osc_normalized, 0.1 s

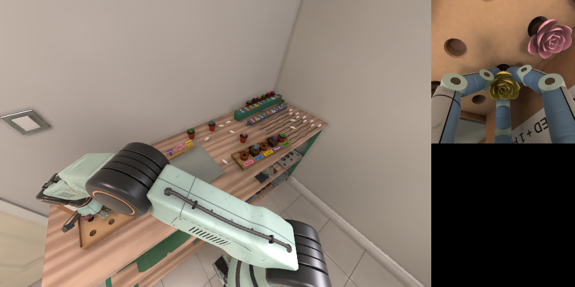R 490 436 893, 17 1 -98, 97 15 17, 6, tips 0 -11 146, 10 6 145, -9 5 145. Base. Head -33 46. Camera 39 166 1534, 58 -38 -72, -55 -84 0

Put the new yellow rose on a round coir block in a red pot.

[-0.002, -0.003, 0.076, 0.000, 0.000, 0.000, 1.00, 0.000, 0.000, 0.000, 0.000, 0.000, 0.000, 0.000, 0.000, 0.000, 0.000, 0.000, 0.000, 0.000, 0.000]
